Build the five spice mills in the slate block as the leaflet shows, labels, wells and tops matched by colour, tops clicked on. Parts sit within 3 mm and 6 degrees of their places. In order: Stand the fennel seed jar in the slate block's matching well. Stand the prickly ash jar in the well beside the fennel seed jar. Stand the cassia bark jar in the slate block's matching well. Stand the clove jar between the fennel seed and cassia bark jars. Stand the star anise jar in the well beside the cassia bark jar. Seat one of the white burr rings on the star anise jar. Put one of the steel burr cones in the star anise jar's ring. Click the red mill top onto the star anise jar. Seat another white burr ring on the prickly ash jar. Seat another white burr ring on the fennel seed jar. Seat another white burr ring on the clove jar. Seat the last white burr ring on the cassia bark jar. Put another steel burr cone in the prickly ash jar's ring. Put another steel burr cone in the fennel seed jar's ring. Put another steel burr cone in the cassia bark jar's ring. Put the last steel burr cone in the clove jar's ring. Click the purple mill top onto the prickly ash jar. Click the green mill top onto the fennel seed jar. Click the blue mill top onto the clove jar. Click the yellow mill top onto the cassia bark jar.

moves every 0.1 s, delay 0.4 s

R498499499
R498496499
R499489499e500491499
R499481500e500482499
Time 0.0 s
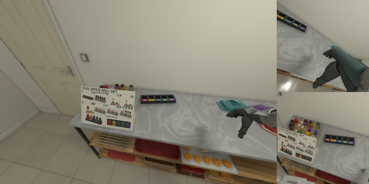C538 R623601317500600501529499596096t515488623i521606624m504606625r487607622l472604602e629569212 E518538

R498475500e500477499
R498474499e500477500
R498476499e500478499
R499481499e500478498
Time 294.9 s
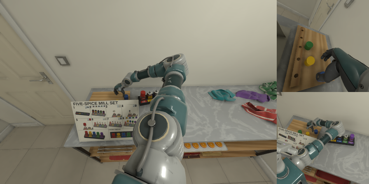C545 R454648386500600500409500541054t515512625i524581626m506582626r490540566l479539560e541557348 E430545

R472511492
R482512494500498501500
R492508496
hold
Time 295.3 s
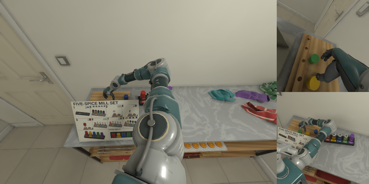C545 R436652382500600500404500529054t515512625i524581626m506582626r490540566l479539560e525564351 E430545

hold
hold
hold
hold
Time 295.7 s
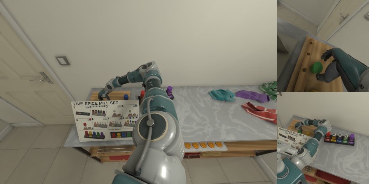C545 R429657381499600500403500526054t515512625i524581626m506582626r490540566l479539560e520567351 E430545

R501498498
R502498498
hold
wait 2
R501508497
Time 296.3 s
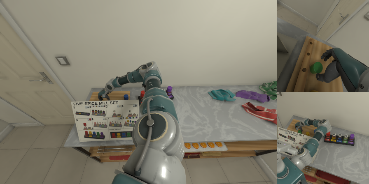C545 R429656381499600500403499526054t515512625i524581626m506582626r490540566l479539560e520567351 E430545

R501516497e490505500
R501519497
R500516497
R502510497
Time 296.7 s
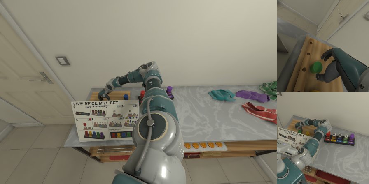C545 R429658381499600500404499526054t515512625i524581626m506582626r490540566l479539560e520567351 E430545

R501502497
hold
hold
R500499498t500502500i500497500m500497500
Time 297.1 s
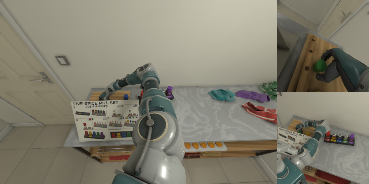C545 R430664381499600500404499526054t515512625i524581626m506582626r490540566l479539560e517569351 E430545

R500500498t500505500i500495500m500495500
Ri500495500m500495500
Rt500505500i500495500m501494500
Rt500504500i500495500m501494500
Rt500504500i500494500m500494500
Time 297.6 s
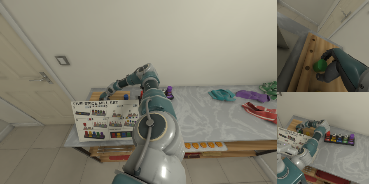C545 R430665381499600500404499526052t515513625i524580626m506580626r490540566l479539560e516569351 E430545

Rt500500499i500497500m500499500
Rt501518496i499492498m499492497r500500499l500500499
Rt503536489i498484496m499484494r500500497l501500497
R500498497t505547480i497478492m499478490
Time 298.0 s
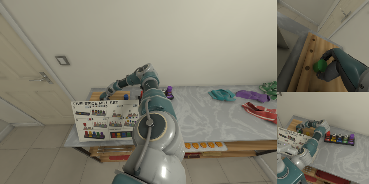C545 R430665381499600500403499526041t515518625i524574626m507574626r490540566l479539560e516569351 E430545

R500497497i497477493r500500497l501501497
Rt506546480i497475492m500476490r500500497l501500497
R501497498r500500497l500500498
R501496498r500500497l500500498
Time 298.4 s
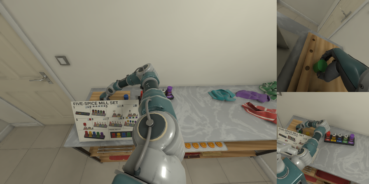C545 R430665381499600500404499526036t515520624i524572625m506572625r490540564l479539558e516569351 E430545

R501489497
R500480497r500501497l500501498
R502472498
R505467499
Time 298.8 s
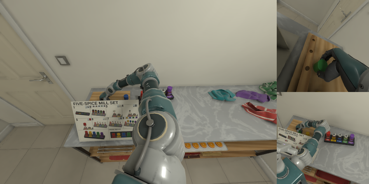C545 R430664381499600500403499526036t515521624i524572625m506572625r491540560l479539555e517569351 E430545

R514467501499502499500r499501499l500501499
R527474504499506499500
R540480507499509499500
R548483508499510498500r500501499l500501499
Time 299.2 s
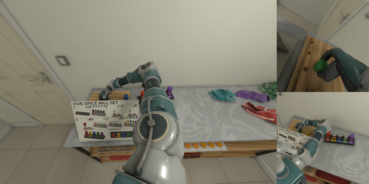C545 R430656380499600500403499526036t515521624i524572625m506572625r491541557l479540552e522565351 E430545

R551484508499510498500
R551486509499509498500
R551486509498509498500
R551486509498510498500
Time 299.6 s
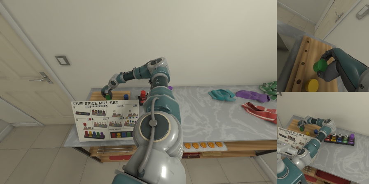C545 R446644384501600498407502537036t515521624i524572625m506572625r490542557l478541551e537559349 E430545

R551486509499510498500e533491484
R552488509499510498500
R552489509499510499500
R552490510499510498500
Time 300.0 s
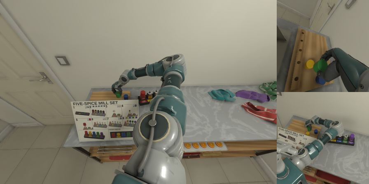C545 R465639388503600496412504548036t515521624i524572625m506572625r490542556l478542551e552553344 E430545

R552492510499510498500
R552493510498510498500
R552494510498510498500e519499484
R552495510499510498500
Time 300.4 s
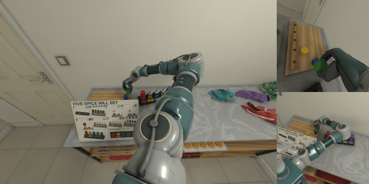C545 R490634394505600494422507562036t515521624i524572625m506572625r490542556l478542551e565548336 E430545

R552497510499510498500
R552498510499510498500
R551499511499510498500
R552500511499510498500
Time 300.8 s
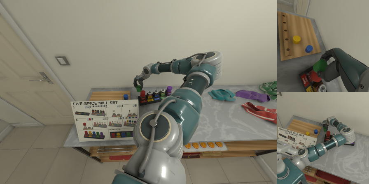C545 R512632399506599491432510573036t515521624i524572625m506572625r490542556l478542551e574546329 E430545

R552500510499510498500
R551500510499510498500
R547500509499510498500
R540501508499510498500
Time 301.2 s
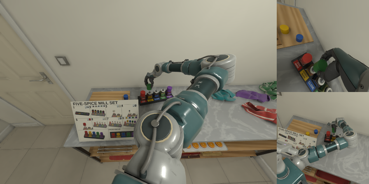C544 R535632405507599489444513582036t515521624i524572625m506572625r490542556l478542551e579546324 E430545

R529505506499507498500
R517511504500503499500
R507512501
hold
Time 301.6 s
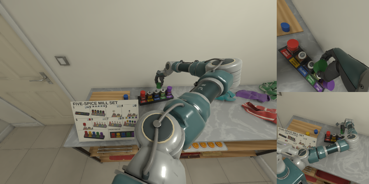C544 R553632409507599486456516588036t515521624i524572625m506572625r490542556l478542551e581548321 E430545

R499500499
hold
hold
hold
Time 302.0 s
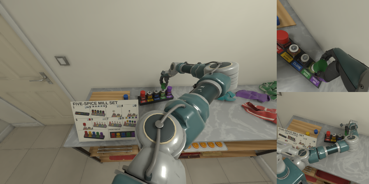C545 R561636411507599485460516590036t515521624i524572625m506572625r490542556l478542551e581551322 E430545

hold
R497500499
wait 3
R498504499500500501500
R497509499
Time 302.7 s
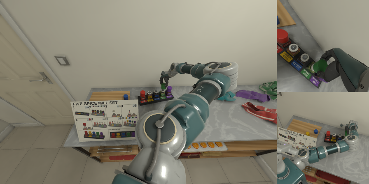C545 R560636411507599485460516590036t515521624i524572625m506572625r490542556l478542551e581551322 E430545

R497510499i497474491m500477491r500501500
R497508499
R498507499
R499505499
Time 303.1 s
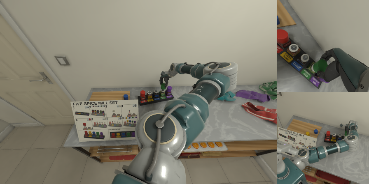C544 R560638411507599485460516590036t515521624i524572625m506572625r490542556l478542551e580553322 E430545

R499504498
R498503498
R499501497
R500500496
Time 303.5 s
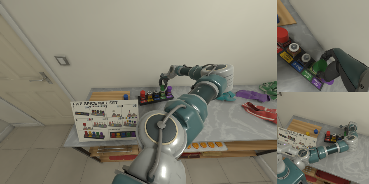C545 R560642411506599485460516590035t515521624i526571625m507572625r490543556l478542551e580555323 E430545

R500500496
R500501496
R500502496500500501500
R499502498501500501500
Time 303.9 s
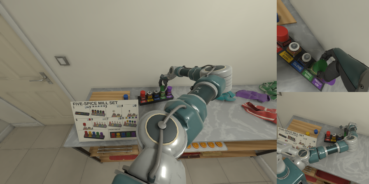C545 R560643410506599485460516590035t514521624i526571625m507572625r490543556l478542551e580555323 E430545

R498502500502500501500
R497501502
R497501502
R497502500t508546480i495474491
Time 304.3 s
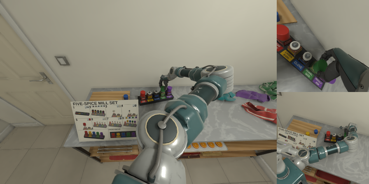C545 R560644410506599485460516590035t514521624i526571625m507572625r490543556l478542551e581556322 E430545

R499502497
R500501496
R500500496501501500500
R500500495502501500500
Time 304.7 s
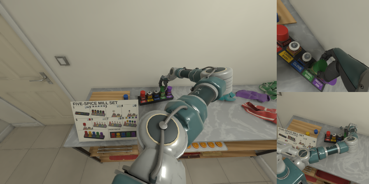C544 R560645411505599487460514590035t514521624i526571625m507572625r490543556l478542551e580557323 E430545

R500501495505500502500
R500503495507500503500
R500503496507500503500
R498502497506500503500
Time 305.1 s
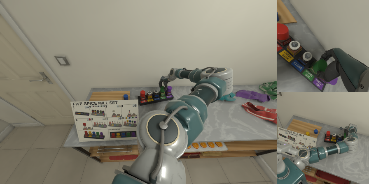C545 R560646409505599488460512591036t516521624i525571625m507572625r490543556l478542551e581556321 E430545

R498501498
hold
hold
R498503499
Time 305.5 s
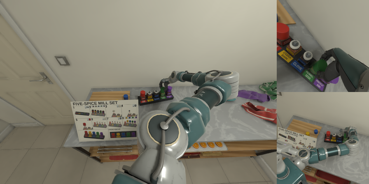C544 R561647409501600497460503592036t516521624i525571625m507571625r490543556l478542551e585559316 E430545

R498506499
R498509498
R498511498500499500500
R499512498
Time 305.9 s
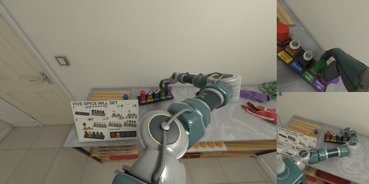C544 R561647409500600499460501592035t516521624i525571625m507572625r490543556l478542551e585560316 E430545

R498512498t505546480i496477493
hold
R498511498
R498506498
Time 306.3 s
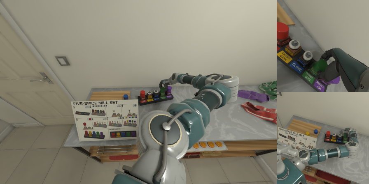C544 R561648411499600500460499592035t515521624i525571625m507571625r490543556l478542551e585562318 E430545

R498501498
R498496497
R498491497
R498488497
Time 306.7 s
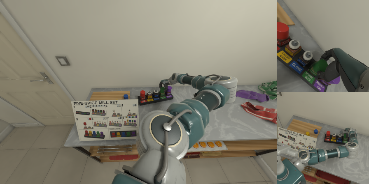C544 R561648411499600500460500592036t515521624i525571625m507571625r490543556l478542551e585562318 E430545

R498487497
hold
R498496499
hold
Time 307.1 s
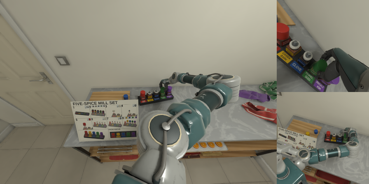C545 R561646409499600499459501591036t515521624i525572625m507572625r490543556l478542551e586559315 E430545

hold
hold
R498505498
R499510499
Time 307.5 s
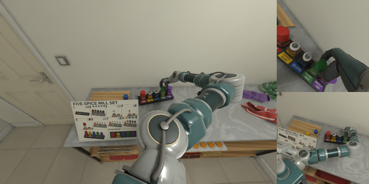C545 R561644409499600499459500591036t515521624i525572625m507572625r490543556l478542551e586558315 E430545

R499510499
R499506499
hold
hold
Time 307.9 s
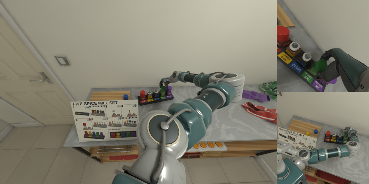C545 R561646409499600499459500591036t515521624i525572625m507572625r490543556l478542551e586560315 E430545

hold
Rt502525493i498487497m499487496
Rt500501500i500500501m500499500
R498500498t500499500i500501500m500501500
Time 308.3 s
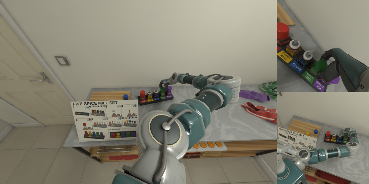C544 R561648409499600499459500591036t515521624i525572625m506572625r490543556l478542551e585561316 E430545

R498497498t500499500i500502500m501501500
R498488498t500499500m500502500
R495477498t500498500i500502500m500502500
R482475497500498499500t501492499i499507499m500508499r500499502l501498502
R466480496500495499500i499508500m500508500r500498506l500499503
R453489497500492500500t500496500i499505500m500504500r500499505l500498506
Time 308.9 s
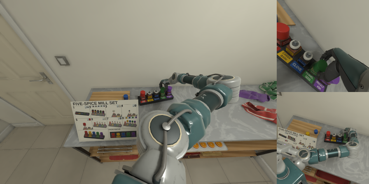C545 R561647409499600499459500591041t514518624i525574626m507574626r490543556l478542551e586560315 E430545

R446496496500491500500r500499503l500499504
R442499495500491500500t500501501r500500502
R442499495500491500500r500500502l501500502
R443500495500491500500t500501500r500500502
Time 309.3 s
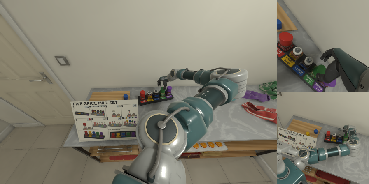C544 R551638408500600499455500589056t515511624i524581625m507582625r490541560l478541553e584552318 E430545

R443501495500491500500r500500502l500500502
R442503494500490500500r500500502
R442505494500489500500l500500501
R443507494500489500500r500499501
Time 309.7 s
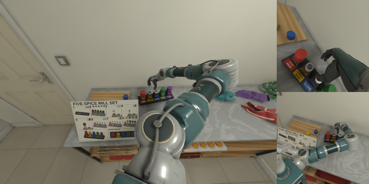C545 R528637406500600499443501582055t515511625i524582625m506582625r490541563l479539558e577548326 E430545

R445511495500489500500
R447517494500488500500
R450522494500487500500
R457524495500486500500
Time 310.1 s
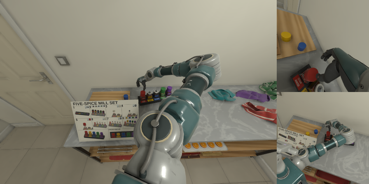C545 R503639404500600499431501572055t515512624i524582625m506582625r490541565l478539559e566549335 E430545

R464523495500487501500
R475520496501492501500
R485516496
R494509496
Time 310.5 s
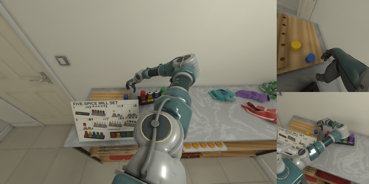C545 R479649402501600499417502556055t515512624i524582625m506582625r490540566l478539559e551555344 E430545

hold
hold
hold
hold
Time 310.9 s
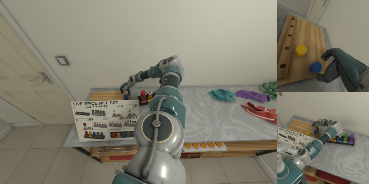C545 R472656401501600499414501550055t515512624i524582625m506582625r490540566l478539559e543558348 E430545

hold
R500497497
R501496496
hold
R500498496
hold
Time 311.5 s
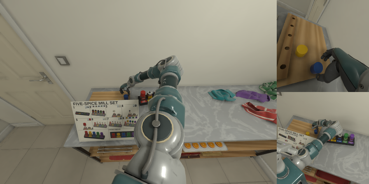C545 R472656401500600500414501550055t515512624i524582625m506582625r490540566l478539559e543558348 E430545

hold
R500508497
R501517498500500501500
R501521499
